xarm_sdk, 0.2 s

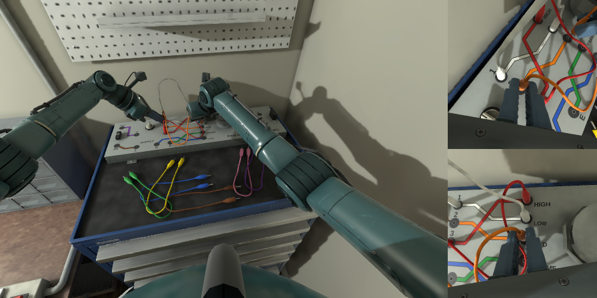R 688 79 1036, 58 27 -77, 42 -91 0, 11. L 688 223 1034, 35 -53 -77, -84 -55 0, 10. Base. Head 0 43. Camera 112 0 1426, 73 0 -68, 0 -100 0
right.set_servo_cartesian([688.0, 79.2, 1036.1, -179.9, -39.5, 24.8])
right.set_gripper_position(83)
left.set_servo_cartesian([688.0, 222.6, 1034.0, -179.8, -39.8, -56.8])
left.set_gripper_position(79)
base.move(0.0, 0.0, 0.0)
head.move(-0.1, 43.1)

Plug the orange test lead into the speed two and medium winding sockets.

right.set_servo_cartesian([688.0, 78.2, 1029.1, -179.9, -39.5, 24.7])
right.set_gripper_position(0)
left.set_servo_cartesian([688.0, 221.6, 1028.0, -179.8, -39.7, -56.8])
left.set_gripper_position(2)
base.move(0.0, -0.1, 0.0)
